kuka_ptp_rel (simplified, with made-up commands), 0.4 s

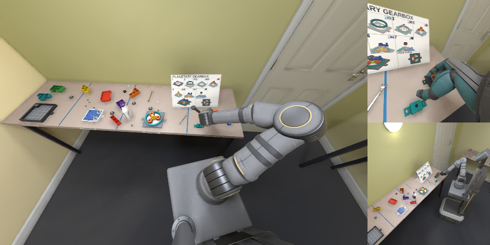R joints 84 42 78 143 57 -53 -23, 447 -85 111, 43 20 -88, 44 -90 1, 27, tips 13 12 104, 13 67 106, 5 37 62. Torso joints 473. Base. Camera 9 142 716, 55 -13 -82, -23 -97 0

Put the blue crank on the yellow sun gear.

PTP_REL {A1 10.06, A2 -1.68, A3 -4.68, A4 -3.12, A5 0.30, A6 5.97, A7 -5.20}
GRIP(27.2)
